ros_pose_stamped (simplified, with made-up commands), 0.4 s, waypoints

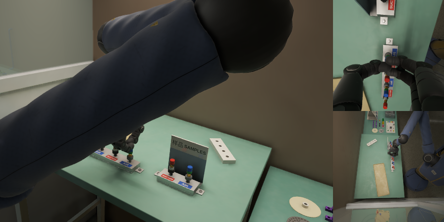R 337 -607 67, 1 -1 -100, -69 72 -1, 0, tips 0 -5 153, 15 3 154, -15 3 157. Base. Camera -394 -479 501, 88 -30 -37, -28 -95 9
pose: {position: {x: 0.3371, y: -0.6069, z: 0.0673}, orientation: {x: -0.372, y: 0.928, z: -0.005, w: 0.002}}
gripper: {position: 0.0000}
thumb: {thumb_x: 0.0000, thumb_y: -0.0045, thumb_z: 0.1533}
index: {index_x: 0.0152, index_y: 0.0026, index_z: 0.1543}
middle: {middle_x: -0.0152, middle_y: 0.0028, middle_z: 0.1570}
base: {forward: 0.0000, left: 0.0000, turn_left: 0.000}

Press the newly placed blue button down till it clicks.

pose: {position: {x: 0.3368, y: -0.6080, z: 0.0670}, orientation: {x: -0.374, y: 0.928, z: -0.001, w: 0.004}}
thumb: {thumb_x: 0.0000, thumb_y: 0.0071, thumb_z: 0.1473}
index: {index_x: 0.0152, index_y: -0.0074, index_z: 0.1515}
middle: {middle_x: -0.0152, middle_y: -0.0074, middle_z: 0.1512}
base: {forward: 0.0001, left: 0.0000, turn_left: 0.000}
